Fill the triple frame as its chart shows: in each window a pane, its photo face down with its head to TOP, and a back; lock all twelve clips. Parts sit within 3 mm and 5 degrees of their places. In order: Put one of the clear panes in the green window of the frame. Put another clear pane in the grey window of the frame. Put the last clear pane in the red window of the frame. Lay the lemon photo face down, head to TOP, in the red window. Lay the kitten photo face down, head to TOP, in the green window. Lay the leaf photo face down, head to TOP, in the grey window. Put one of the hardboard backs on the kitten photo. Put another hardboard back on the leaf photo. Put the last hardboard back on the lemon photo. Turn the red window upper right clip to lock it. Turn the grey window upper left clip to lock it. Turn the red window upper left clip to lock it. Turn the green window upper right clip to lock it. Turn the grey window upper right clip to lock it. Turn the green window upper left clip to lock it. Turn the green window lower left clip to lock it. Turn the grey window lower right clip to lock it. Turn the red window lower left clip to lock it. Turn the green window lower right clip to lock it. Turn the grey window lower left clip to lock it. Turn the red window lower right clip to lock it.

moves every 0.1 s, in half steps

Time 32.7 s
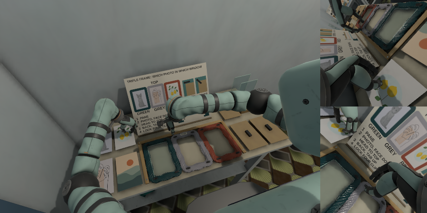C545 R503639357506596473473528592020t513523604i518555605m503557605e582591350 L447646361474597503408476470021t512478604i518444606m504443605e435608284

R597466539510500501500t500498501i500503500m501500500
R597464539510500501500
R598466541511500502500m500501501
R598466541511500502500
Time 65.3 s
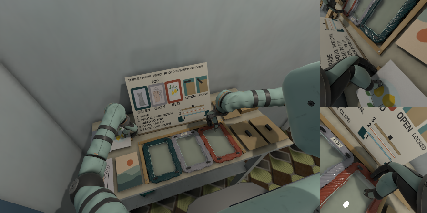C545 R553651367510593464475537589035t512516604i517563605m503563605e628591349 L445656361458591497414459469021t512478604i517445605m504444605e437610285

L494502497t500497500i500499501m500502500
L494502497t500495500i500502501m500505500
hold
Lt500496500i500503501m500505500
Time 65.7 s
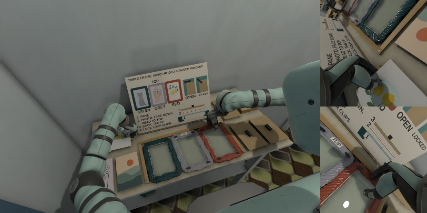C545 R553651367510593464475537589035t512516604i517563605m503563605e628591349 L445656361457590497414459469015t512475605i518448605m504447606e437610285

Lt500495500i500498500m500501499
Li500498500
Lt501493499
Lt501493499
Lt501493499
Lt501493499
Lt501492499
hold
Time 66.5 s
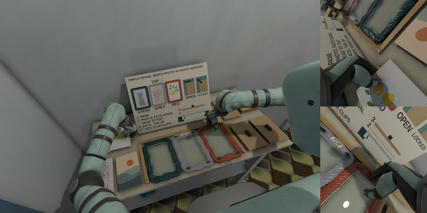C545 R553651367510593464475537589035t512516604i517563605m503563605e628591349 L444656360456590497415458469014t512473606i518446605m504446606e437610285

Lt501491499m500501500
Lt501492498
Li500502500m500502499
hold
Lt501491498i500503500m500504499
hold
L500504497
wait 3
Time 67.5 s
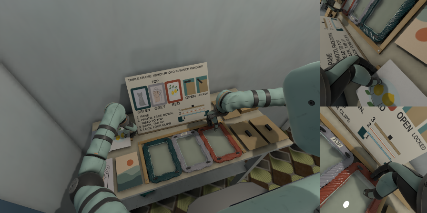C545 R553651367510593464475537589035t512516604i517563605m503563605e628591349 L444656360456590497415458469013t512473606i518447606m503446606e437610285

L499504499499500504500
L497502497496498513500
L496502496495498514500
L496500496496498513500
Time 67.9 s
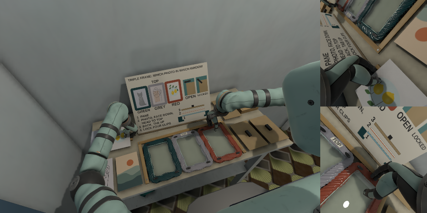C545 R553651367510593464475537589035t512516604i517563605m503563605e628591349 L444656360450586494419450469010t512470606i518448605m503447606e437609287

L496498496496498513500
L496496496496500513500
L497496497496500510500
L497494497497498506500
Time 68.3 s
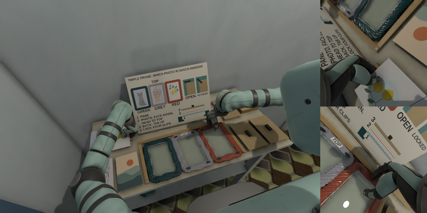C545 R553651367510593464475537589035t512516604i517563605m503563605e628591349 L443656360442581491424442470006t512466605i518447606m503447606e438608288

L496490496
L496488496
L494486495
L494484495501502499500
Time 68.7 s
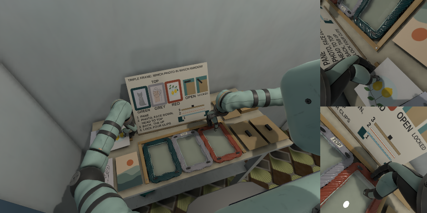C545 R553651367510593464475537589035t512516604i517563605m503563605e628591349 L442654360441580490425441470004t512464604i518447606m503448606e437607288

L494482495503502494500i500504499
L494480495502500491500
L496480496501500496500i500501500m500502499
L497482497500500503500
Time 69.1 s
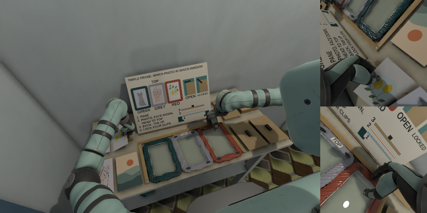C545 R553651367510593464475537589035t512516604i517563605m503563605e628591349 L440650359444583492422445470002t513464604i518450605m504449605e435606287

L499488499
L501494499499500501500
Lt500499500
hold
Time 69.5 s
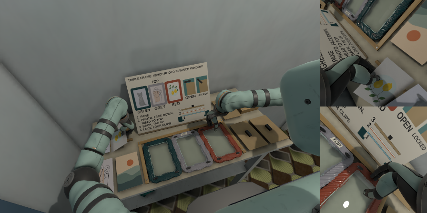C545 R553651367510593464475537589035t512516604i517563605m503563605e628591349 L440649359443582492423443470002t513464604i518450605m503449605e435605287

R501494499 Lt500498499i500501499
R503480497500496500500 Lt500497499i500502499m500502500
R507468495501492501500t501502500i500497500m500498500 L501496499
R515474495502484504500t501503500m500499500 L500488497
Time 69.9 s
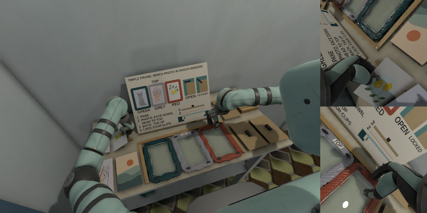C545 R553647367510593465472536589034t512516604i517563605m503563605e629589349 L440649359443582492423443470000t513463604i518451605m503450605e435605287

R525486493503476506500t501506500i500496500m500499500 L500480497m500502499
R532492491505470507500t500501500i500499500 L500470497
R535494491503466508500t500504500i500497500m500498500 L503462497
R536496493503464508500t500498500i500501500 L508458500e502486510
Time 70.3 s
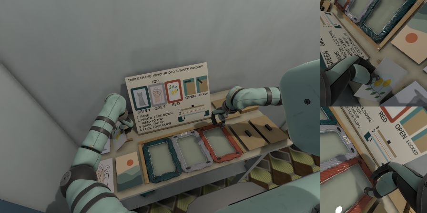C545 R560646366513595470451532581029t513520604i517560605m503562605e639588345 L440643359443582492423443470000t513462604i518451604m503451605e434602287

R535498491505464510500m500499500 L511458502
R535498491505464510500 L511458502500500492500
R535496491503464508500e540504471 L508458500501502482500
R535496491505464507500e540500471 L503462500501502472500
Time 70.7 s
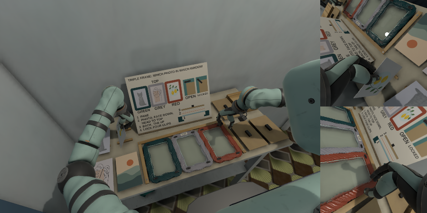C545 R567646364513596477428525565030t513518604i517561605m503561605e649588339 L442635360448585492419449471000t513462604i518451604m503451605e433598289

R535496491506464508500 L499464499501504466500i500502500
R535496491505464510500 L499464499501504463500
R535496491503464508500 L500466494502502462500
R536496493505464507500 L506474478504502466500t499498499
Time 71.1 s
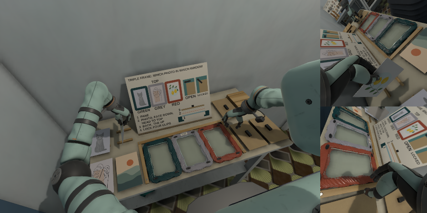C545 R575645363512598485412518544030t513518604i517561605m503561605e657585332 L443628360474596494408473472000t513463604i518451605m503451604e431596288

R536498493505464507500 L512484457504502469500
R535496491505464510500 L518490433507502469500
R535496488505464510500 L526494415508502467500i500501499
R536496490505464507500 L544498413508502464500e485546416
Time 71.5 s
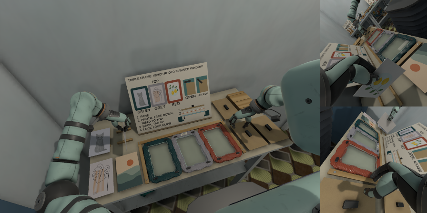C545 R583645362509599492402510518030t513518604i517561605m503561605e663582326 L448625347497600500404497473000t512463604i518452605m503451604e425601273

R536496493505464507500 L561500423508502461500
R535498494505462510500 L581502449507502466500t500498500
R536498493505464510500 L598504475504502471500
R536498493505466507500 L606504496505502477500
